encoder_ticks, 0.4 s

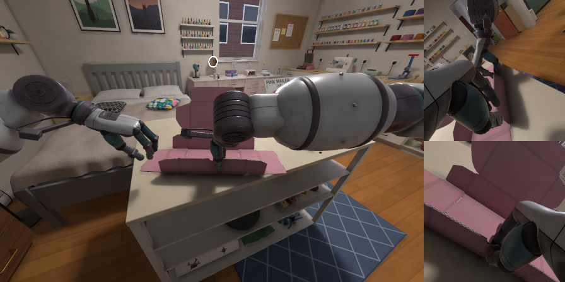R joints 141 37 -96 127 61 -86 92, 670 -15 848, 0 0 -100, 100 -1 -1, 0, tips 22 46 153, 30 63 155, 6 64 153. L joints 101 71 -48 117 119 -63 -45, 641 224 910, 15 -25 -96, -10 96 -27, 12, tips 22 -42 153, 30 -74 155, 6 -75 155. Torso joints 218. Base. Head 1 32. Camera 287 2 1184, 85 2 -53, 2 -100 0
3650,2474,956,3490,2744,1072,3098,0,22,46,153,30,63,155,6,64,153,3201,2854,1503,3384,3400,1327,1533,12,22,-42,153,30,-74,155,6,-75,155,218,0,0,2048,2061,2412

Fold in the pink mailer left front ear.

3636,2472,949,3489,2726,1076,3101,0,26,81,137,28,39,143,7,54,148,3177,2901,1524,3446,3421,1356,1538,13,22,-41,154,30,-74,154,6,-75,155,218,0,0,2048,2062,2412
